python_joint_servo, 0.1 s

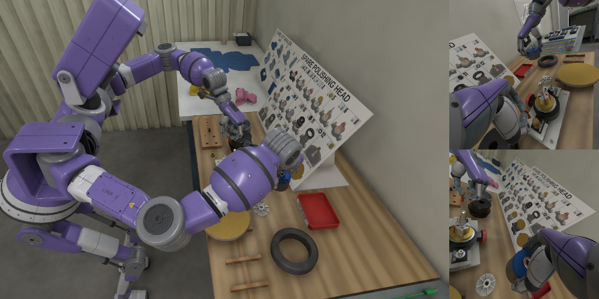R joints 116 45 -65 74 91 -74 -18, 639 -216 155, 0 0 -100, 71 70 0, 51, tips 15 10 124, 24 76 125, 6 76 125, -10 43 55. L joints 131 41 -95 104 92 -51 29, 535 26 122, -14 -17 -98, -78 63 0, 0, tips 18 -37 106, 19 -51 108, 7 -45 65, -10 -42 58. Torso joints 363. Base. Camera 369 -699 703, 15 75 -65, 98 -17 3
right.servo_j([2.024, 0.786, -1.127, 1.290, 1.594, -1.297, -0.313])
right.gripper.move(0.051)
right.move_thumb(0.015, 0.010, 0.124)
right.move_index(0.024, 0.076, 0.125)
right.move_middle(0.006, 0.076, 0.125)
right.move_ring(-0.010, 0.043, 0.055)
left.servo_j([2.283, 0.723, -1.655, 1.809, 1.604, -0.892, 0.508])
left.gripper.move(0.000)
left.move_thumb(0.018, -0.037, 0.106)
left.move_index(0.019, -0.051, 0.108)
left.move_middle(0.007, -0.045, 0.065)
left.move_ring(-0.010, -0.042, 0.058)
torso.move(0.363)
base.move(0.000, 0.000, 0.000)

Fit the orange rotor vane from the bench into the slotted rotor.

right.servo_j([2.023, 0.787, -1.127, 1.293, 1.593, -1.297, -0.311])
right.gripper.move(0.036)
right.move_thumb(0.016, 0.029, 0.122)
right.move_index(0.023, 0.067, 0.124)
right.move_middle(0.006, 0.067, 0.123)
left.servo_j([2.289, 0.583, -1.687, 1.791, 1.411, -0.892, 0.834])
left.move_thumb(0.018, -0.040, 0.105)
left.move_index(0.020, -0.048, 0.106)
torso.move(0.364)
